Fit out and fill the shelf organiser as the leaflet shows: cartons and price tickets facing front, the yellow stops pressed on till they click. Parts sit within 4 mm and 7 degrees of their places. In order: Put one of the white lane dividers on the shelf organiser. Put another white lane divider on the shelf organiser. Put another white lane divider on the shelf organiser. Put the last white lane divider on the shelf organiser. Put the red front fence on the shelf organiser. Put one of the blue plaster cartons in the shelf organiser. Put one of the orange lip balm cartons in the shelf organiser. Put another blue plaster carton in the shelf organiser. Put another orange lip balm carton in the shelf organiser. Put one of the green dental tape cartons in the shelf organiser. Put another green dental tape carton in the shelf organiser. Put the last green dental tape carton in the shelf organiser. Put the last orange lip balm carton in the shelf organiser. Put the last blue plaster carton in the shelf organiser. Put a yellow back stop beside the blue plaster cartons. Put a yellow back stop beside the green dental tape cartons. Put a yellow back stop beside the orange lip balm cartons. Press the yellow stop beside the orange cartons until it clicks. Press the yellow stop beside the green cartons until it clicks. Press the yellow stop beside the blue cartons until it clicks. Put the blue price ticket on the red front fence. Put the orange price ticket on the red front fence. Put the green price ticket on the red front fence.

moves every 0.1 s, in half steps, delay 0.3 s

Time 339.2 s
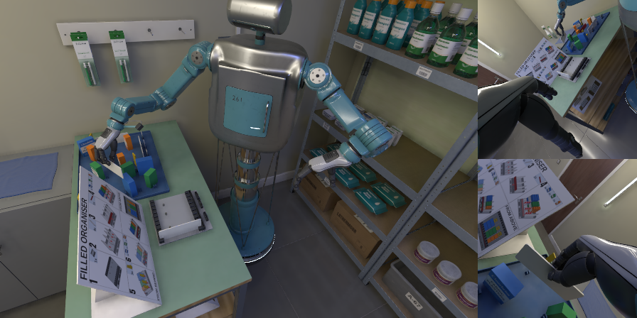C540 R382673445494599491447489416000t515541624i521554625m505554625e417647536 L565639389500600500600500506096t515512623i521394624m504394625e623629436

R620500450502450499500
R617498443501450497500
R613500434501450497500
R609506427502452499500
R603518423502452499500
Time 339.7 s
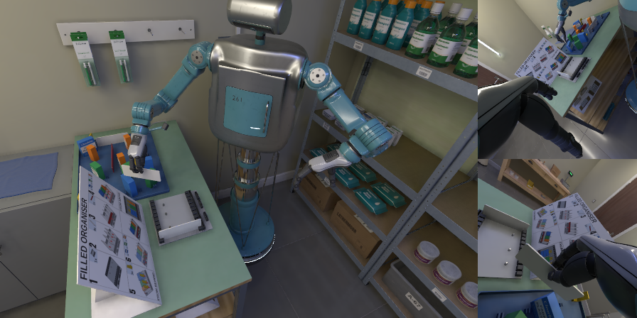C540 R416673434498600491489490401000t515541624i521554625m505554625e419649533 L565639389500600500600500506096t515512623i521394624m504394625e623629436

R594534422502456499500
R575558433502464499500
R555578447502472499500
R530576469500484500500
R510560489
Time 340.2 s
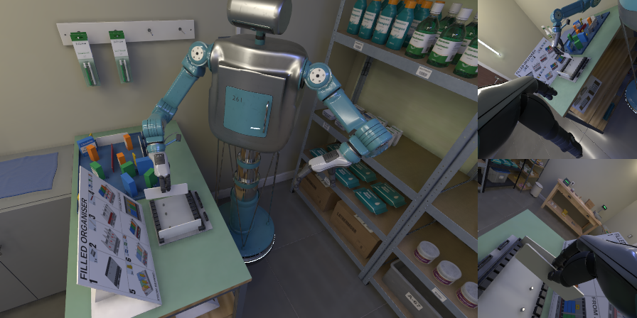C540 R443679414502600493531493405000t515541624i521554625m505554625e422650510 L565639389500600500600500506096t515512623i521394624m504394625e623629436

R500536500
hold
hold
hold
R501500502496498502500
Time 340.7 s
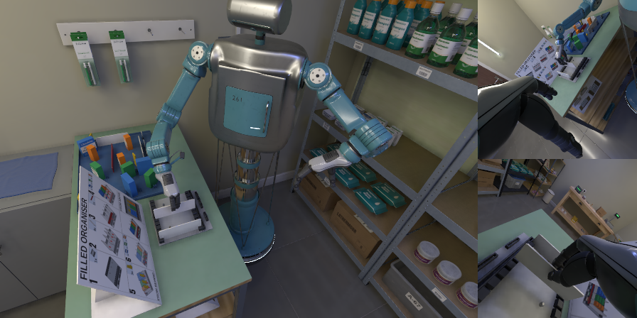C540 R448694409502600494540494409000t515541624i521554625m505554625e428652504 L565639389500600500600500506096t515512623i521394624m504394625e623629436

R503502503493496508500
R503506503492496510500
R501510502
R500510500
R499510498
R502510499
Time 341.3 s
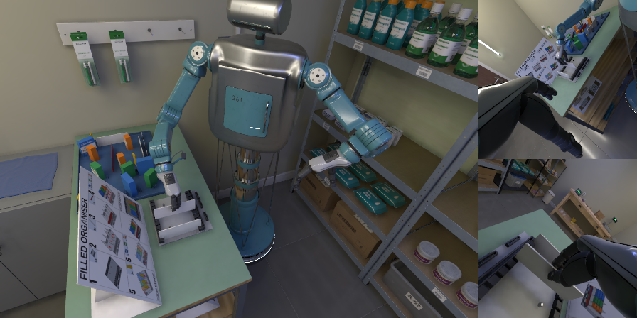C540 R449694409498599490542492410000t515541624i521554625m505554625e429653505 L565639389500600500600500506096t515512623i521394624m504394625e623629436

R503508503
R503508503
R500510500501500497500
R497510499502500495500
R497510497502500495500
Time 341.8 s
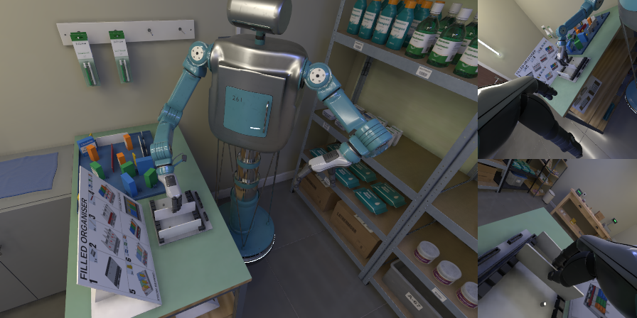C540 R449697409498599489543491410000t515541624i521554625m505554625e429653506 L565639389500600500600500506096t515512623i521394624m504394625e623629436

R497510497502502495500
R497508497502500495500
hold
hold
Rt501512496i499492497m500495497
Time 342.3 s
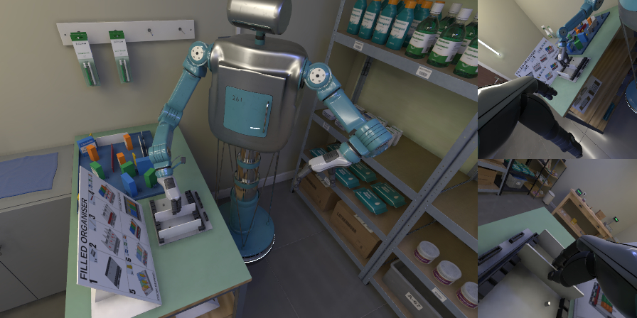C540 R449700409501600491542491410000t515541624i521554625m505554625e430653505 L565639389500600500600500506096t515512623i521394624m504394625e623629436

Rt501506498i500496499m500498499
Rt500499500i501500500m500501500
Ri500501500
Rt500499500i500502500m500502500
Rt500499500i499502500m500502500
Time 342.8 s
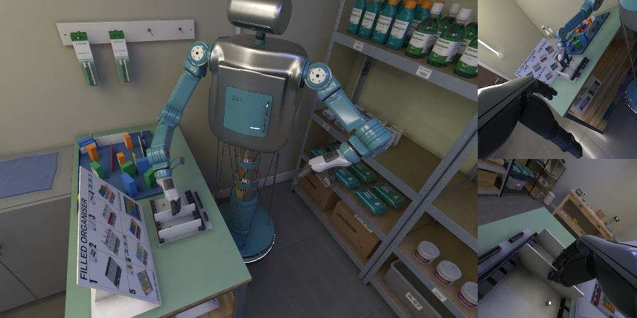C540 R448700409503600491542491410000t515541624i521554625m505554625e429653505 L565639389500600500600500506096t515512623i521394624m504394625e623629436

Rt500497500i500504500m500504500
Rt500493500i500506500m500505500
R500502500i500504500
hold
R500500500
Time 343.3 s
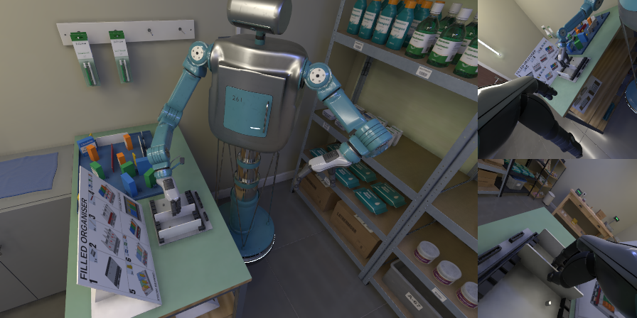C540 R448700409503600491542491410004t515538625i521557626m505557625e429653505 L565639389500600500600500506096t515512623i521394624m504394625e623629436

hold
hold
R500490500
R500474500
R485458511500506500500
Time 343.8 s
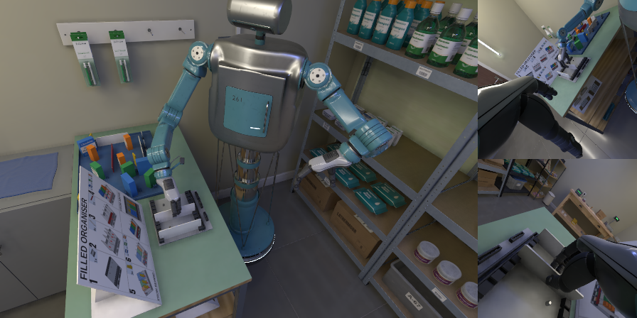C540 R448700409503600491542491410014t515532625i521561626m505561625e429653505 L565639389500600500600500506096t515512623i521394624m504394625e623629436

R462450528499516503500
R436460553498528505500e477502565
R417474573495538509500e481504590
R408486583495544509500e484502601
R409492589498546510500e491498603
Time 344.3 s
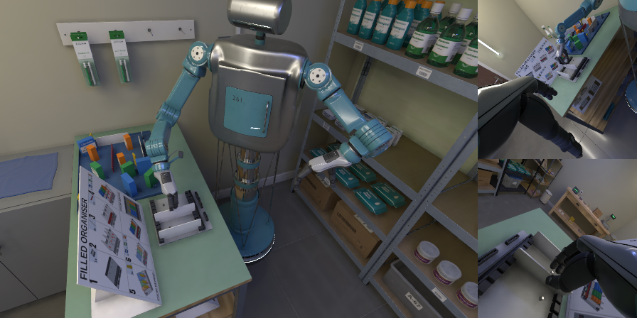C540 R445692411501600491537491408014t515532625i521561626m505561625e426652508 L565639389500600500600500506096t515512623i521394624m504394625e623629436

R413494594499546512500e503496599
R416494597500548511500
R421494602500550511500
R427496605503550512500
R432496607505550511500
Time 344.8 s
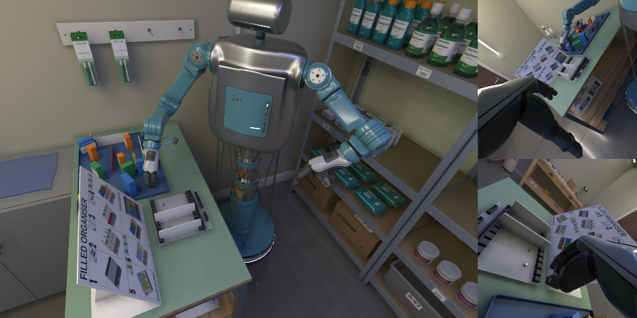C540 R421688434489599489500489401014t515532625i521561626m505561625e424652534 L565639389500600500600500506096t515512623i521394624m504394625e623629436

R438494611507550510500
R444494615509552509500
R448496618509552509500
R453496620510552508500
R458496622511552506500
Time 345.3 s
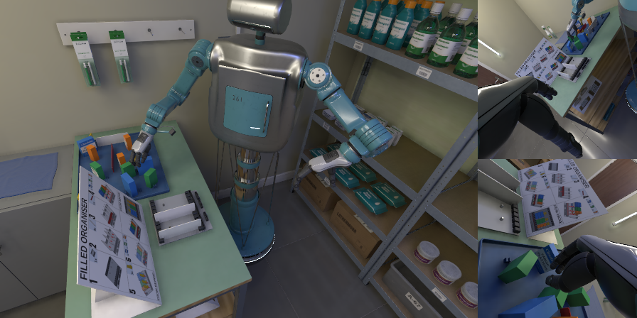C540 R402685463477597499457489411014t515532625i521561626m505561625e431650557 L565639389500600500600500506096t515512623i521394624m504394625e623629436

R467500620511550504500
R472506618512548503500
R480516597512540501500
R488526565507528501500
R494526536504516500500
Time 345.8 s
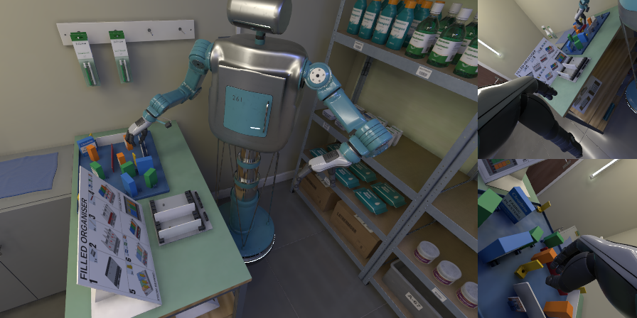C540 R390684495475595518421491439014t515532625i521561626m505561625e446648570 L565639389500600500600500506096t515512623i521394624m504394625e623629436

R498514514
hold
hold
hold
R501500502
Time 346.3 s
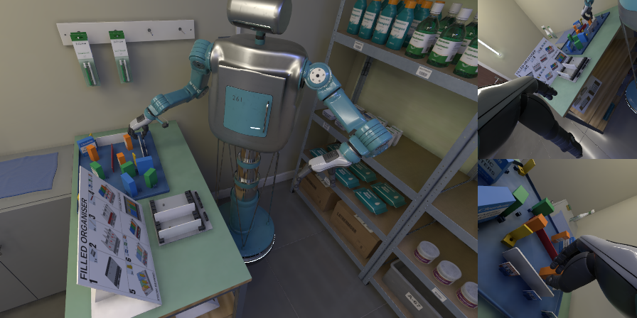C540 R387688511480594528410493457014t515532625i521561626m505561626e453648573 L565639389500600500600500506096t515512623i521394624m504394625e623629436

R500500504 B500500502
R501500506500502500500 B500500504
R500500511 B500500505
R499500513500504500500 B500500506
R499500518500504500500 B500500508
R498500521500504500500 B499500510
R499500522500504500500 B499500512
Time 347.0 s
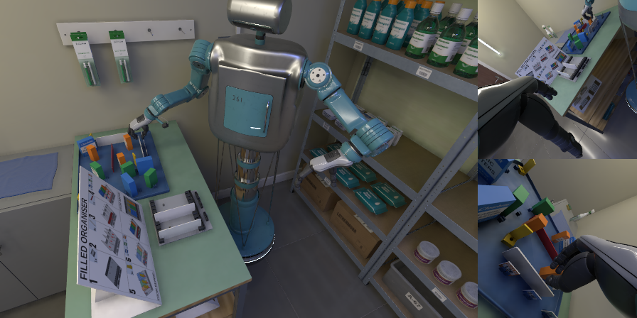C540 R387688511480594528410493457014t515532625i521561626m505561625e453647573 L566639389500600500600500507096t515512623i521394624m504394625e624629437

R501500526500506500500 B500500513
R500500529500506500500 B500500514
R499500531500506500500 B500501516
R499500536501508502500 B500501517
R501500537501508502500e513484518 B499500518
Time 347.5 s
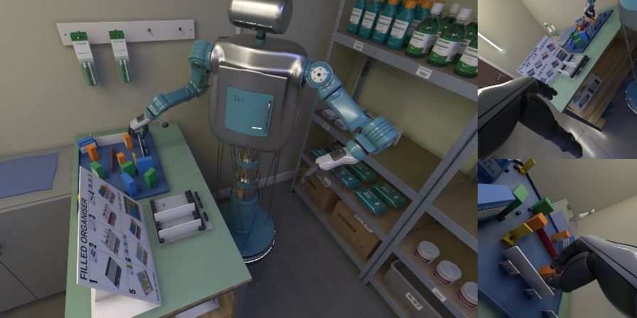C540 R387688512480594528410493458014t515532625i521561626m505561625e454646573 L571639391500600500599500511096t515512623i521394624m504394625e627629441

R499500538500508500500e514484520 B499500519
R498500540500508500500e517484519 B499500520
R499500542500510500500 B500500521
R500500544500510500500 B500500522
R498500545500510500500 B499500522
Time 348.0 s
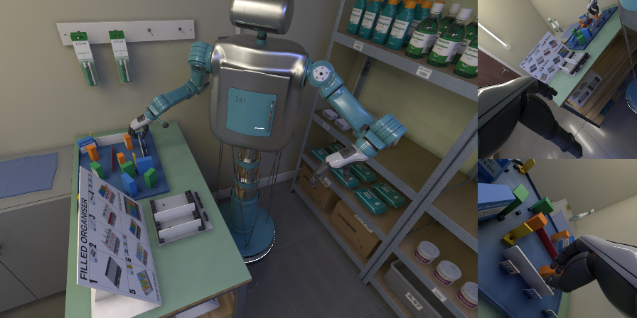C540 R387688512480594528410493458014t515532625i521561626m505561625e454642573 L580639395500600500598500518096t515512623i521394624m504394625e632629448

R498500545502510499500 B499500523
R499500547500510500500 B500500523
R501500546500510500500 B500501523
R499500547500510500500 B499501524
R500500548500510500500 B499500524
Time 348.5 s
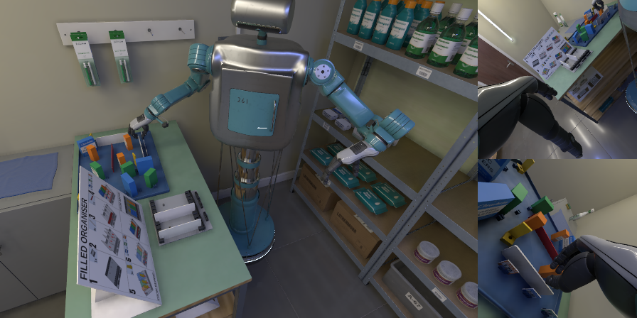C540 R387688512480594529409493458014t515532625i521561626m505561625e455638572 L590639400500600500596500527096t515512623i521394624m504394625e637629458

R499500551500510500500 B499500523
R499502547500510500500e521478517 B500500523
R500500544500510500500 B500500523
R500500544500510500500 B499500523
R500500544500510500500 B499500522
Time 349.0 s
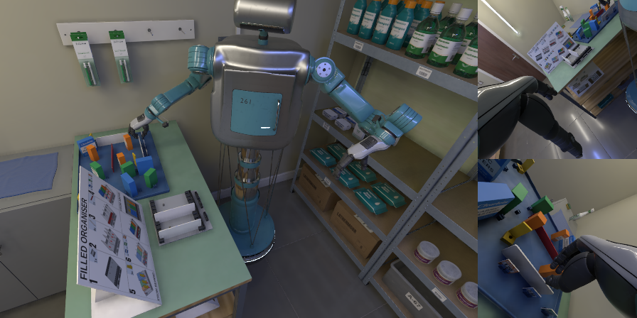C540 R387688513480594528409493458014t515532625i521561626m505561625e457633571 L600639407500600500594500535096t515512623i521394624m504394625e642629469

R499500542501508502500 B500500521
R498500540502508499500 B500500520
R499500538502508499500 B499501519
R499500538500508500500 B499501518
R500500535500508500500 B500500517
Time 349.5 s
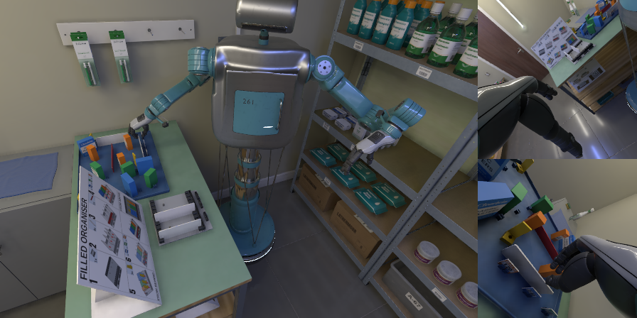C540 R387688513480594528409493458014t515532625i521561626m505561625e458628569 L609639414500600500590500543096t515512623i521394624m504394625e645629479

R499500531500508500500 B500500516
R497500528500506500500 B500500515
R499500527500506500500e509484509 B499500514
R503500525 B499500512
R501500522500504500500 B500500510
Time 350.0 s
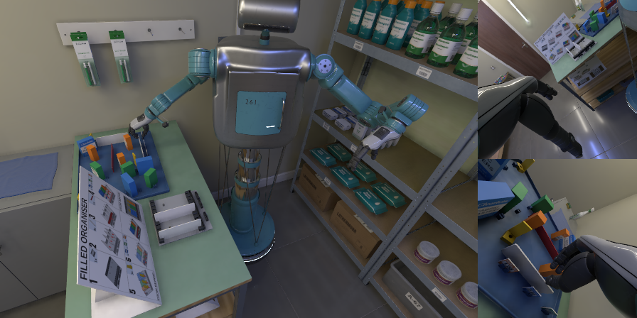C540 R387688513480594529409494459014t515532625i521561626m505561625e460625567 L616639420500600500587500550096t515512623i521394624m504394625e648629488

R498500516500504500500 B500500508
R499500512500504500500 B500500507
R500500511 B500500506
R500500509 B500500504
R500500504
